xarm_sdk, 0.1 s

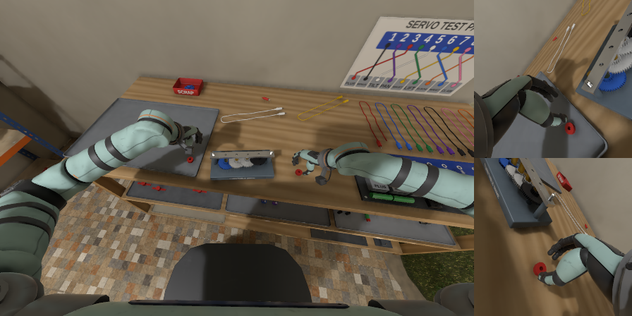R 446 -232 38, 0 1 -100, 89 46 0, 36, tips 13 15 104, 20 64 105, 6 64 105. L 491 156 104, 0 0 -100, -96 29 0, 36, tips 13 -15 105, 20 -64 105, 5 -64 106. Base. Head 1 48. Camera 140 1 548, 56 1 -83, 1 -100 0
right.set_servo_cartesian([445.8, -232.1, 37.8, -179.9, -0.4, 117.7])
right.set_gripper_position(380)
right.move_thumb(12.8, 15.1, 104.4)
right.move_index(20.2, 63.7, 105.0)
right.move_middle(5.9, 63.8, 105.2)
left.set_servo_cartesian([490.7, 156.2, 104.5, -179.7, -0.2, -106.9])
left.set_gripper_position(381)
left.move_thumb(12.5, -15.4, 104.9)
left.move_index(19.8, -64.0, 105.0)
left.move_middle(5.5, -64.1, 105.7)
base.move(0.0, 0.0, 0.0)
head.move(0.8, 48.0)

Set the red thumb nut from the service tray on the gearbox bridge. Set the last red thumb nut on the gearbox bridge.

right.set_servo_cartesian([446.0, -232.0, 37.7, -179.9, -0.4, 117.7])
right.move_thumb(12.9, 15.2, 104.4)
right.move_middle(5.9, 63.9, 105.1)
left.set_servo_cartesian([493.6, 187.0, 66.5, -179.9, 0.1, -110.7])
left.set_gripper_position(383)
left.move_thumb(12.6, -15.1, 104.9)
left.move_index(19.8, -64.1, 105.0)
left.move_middle(5.5, -64.4, 105.7)
